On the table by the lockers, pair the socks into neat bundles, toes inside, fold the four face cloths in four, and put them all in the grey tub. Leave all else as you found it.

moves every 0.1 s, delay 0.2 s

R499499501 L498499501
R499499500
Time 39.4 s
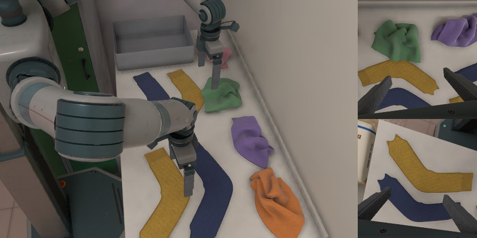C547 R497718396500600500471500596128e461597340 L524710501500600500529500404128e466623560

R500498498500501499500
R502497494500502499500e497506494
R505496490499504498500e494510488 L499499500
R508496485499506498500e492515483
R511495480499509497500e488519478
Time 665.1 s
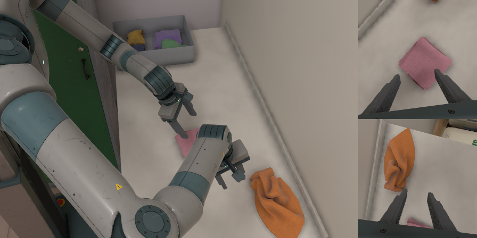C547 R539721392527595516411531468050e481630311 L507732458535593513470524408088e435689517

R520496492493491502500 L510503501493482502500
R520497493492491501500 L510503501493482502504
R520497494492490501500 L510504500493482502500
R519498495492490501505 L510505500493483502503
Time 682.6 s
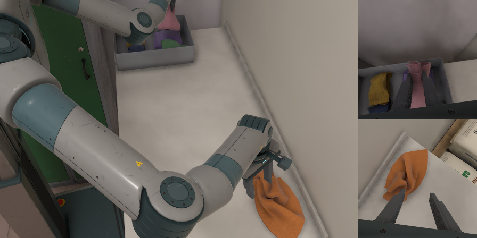C547 R555720386521598503422518440060e490628320 L486714630491583555599500515022e459665514

L501522496507500501500
L499513498
hold
hold
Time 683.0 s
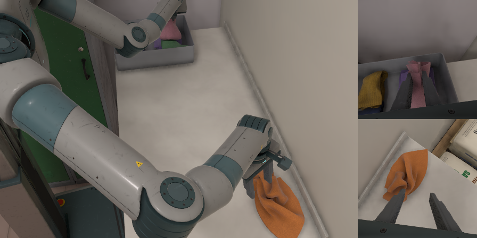C547 R555720386521598503422518440060e490628320 L486726628490575565599500515021e453674508

hold
hold
L499497501
L499495501500500500540
L499489499500500500540
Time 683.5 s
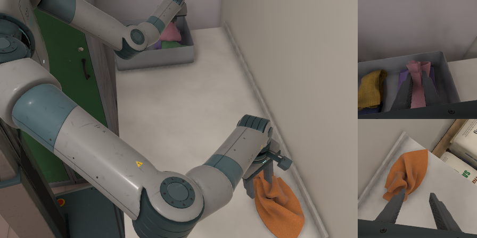C547 R555720386521598503422518440060e490628320 L486727627490574566599500515021e453675508

L500483496500500500540
L501476493500500500540
L502473492500500500534
L501479493
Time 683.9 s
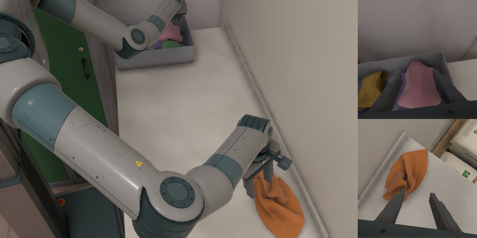C547 R555720386521598503422518440060e490628320 L487724627490574566599500515076e454674507

hold
hold
hold
L498499501
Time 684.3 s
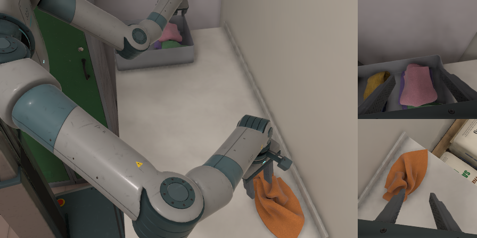C547 R555720385521598503422518440060e490628320 L487717624490574566599500515110e456672504

hold
L497499502498500499500
L497500506495500499500
L495501511489500498500
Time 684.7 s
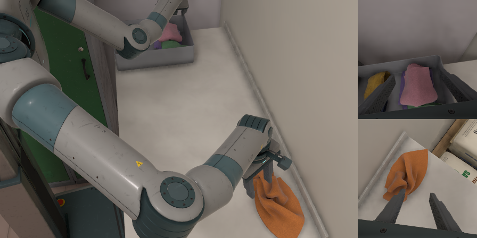C547 R555720386521598503422518440060e490628320 L487717624490574566599500515110e456671504

L494503516484500497500
L493504519480500496500
L493505518478500495500
L494505516478500495500
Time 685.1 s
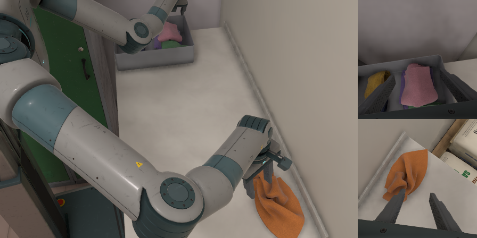C547 R555720385521598503422518440060e490628320 L486717628491582556599501515110e458666514

L494505514480500496500
L495504511483500497500
L496503508487500497500
L497502505491500498500
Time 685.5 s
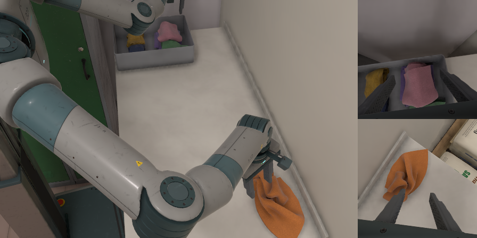C547 R555720386521598503422518440060e490628320 L485720633494593535599501515110e459658531

L498501502
L499500501498500499500
hold
hold
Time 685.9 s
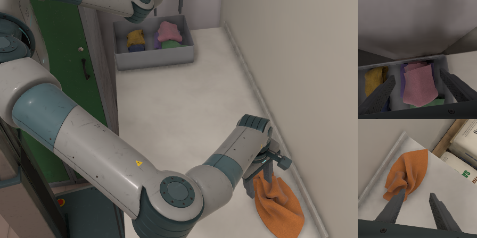C547 R555720386521598502422518440060e490628320 L484720635495596526599501515110e459655537

L498499500500500500485
L497500500500500500460
L496502500500500500460
L496505499500500500460
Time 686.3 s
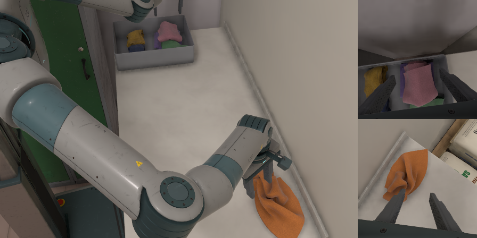C547 R555720386521598503422518440060e490628320 L484720635496597526599500515092e459655538

L496508499500500500465
L496511500500500500468
L495515501e497503503
L495518501500500499495
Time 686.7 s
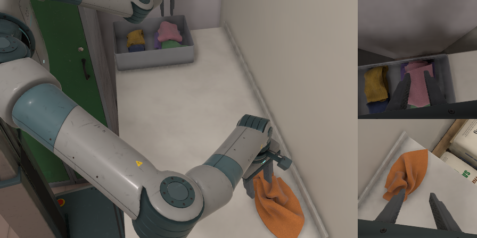C547 R555720386521598503422518440060e490628320 L483723635496597526599500515004e458656537

L495523501
L495526501
L495527501500500500500
L496523501
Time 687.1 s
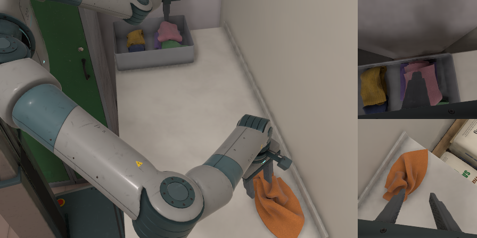C547 R555720386521598503422518440060e490628320 L482729635496597526599500515000e457658538

L497515500
hold
hold
hold
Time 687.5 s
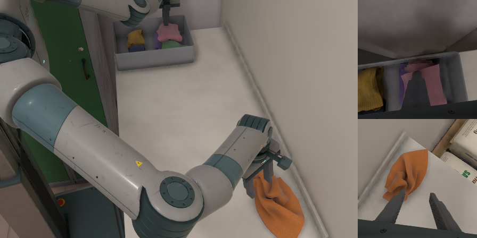C547 R555720386521598502422518440060e490628320 L481736636496597526599500515000e454661539

L499500500
hold
hold
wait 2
L499500500
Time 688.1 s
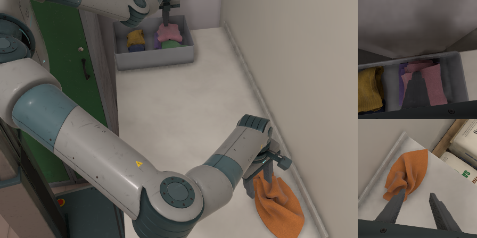C547 R555720386521598502422518440060e490628320 L481737636496597526599500515000e454661539

L500502500
L501504500
L502506500
L502506501
L502506501
L501506501
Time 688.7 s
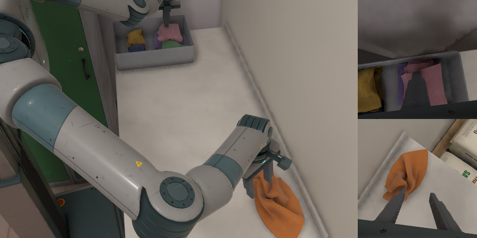C547 R555720386521598503422518440060e490628320 L482738636496597526599500515000e453661540

L501506500
L501506501
L502506500
L502506500
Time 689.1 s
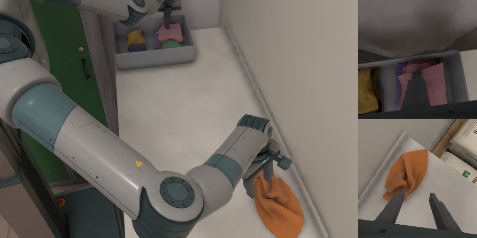C547 R555720386521598503422518440060e490628320 L483740636496597526599500515000e453662541

L503507500
L503507501
L503507501
L502507501
